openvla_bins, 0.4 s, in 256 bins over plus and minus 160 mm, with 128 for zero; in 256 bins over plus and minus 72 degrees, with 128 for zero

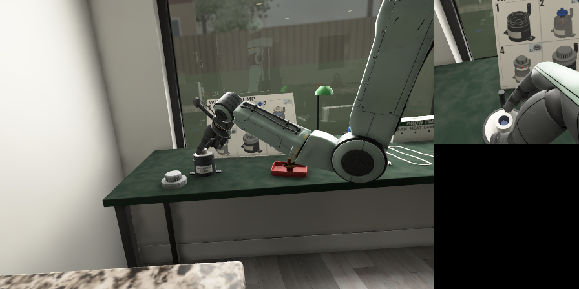R -51 16 862, -53 72 45, 41 -25 88, 23, tips 20 26 149, 20 85 150, 8 52 88, -13 49 78. Base. Camera 1104, -9 -96 -25

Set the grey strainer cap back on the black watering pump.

141 99 113 129 119 121 51 128 128 128 128 128 128 128 129 128 128 128 128 128 128 128
